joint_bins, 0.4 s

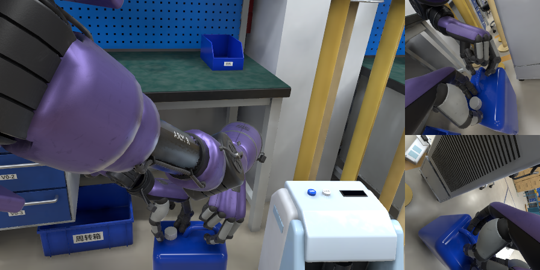R joints 56 4 -39 32 40 -106 144, 764 -232 405, -11 47 -87, -72 -64 -26, 46, tips 26 46 218, 42 118 220, 11 118 219, -17 71 110, -38 69 101. L joints 57 7 -97 79 13 -61 80, 685 -114 390, 0 0 -100, -96 27 0, 60, tips 27 -39 218, 42 -125 220, 11 -125 219, -17 -71 113, -37 -67 101. Torso joints 335. Camera -82 -648 1249, 78 43 -46, 51 -86 6

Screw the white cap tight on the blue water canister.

127 136 130 148 129 116 128 91 128 128 128 128 128 128 128 128 128 128 128 131 128 127 130 133 130 131 144 133 115 127 121 128 130 128 128 126 128 128 126 128 127 128 129 127 127 131 129
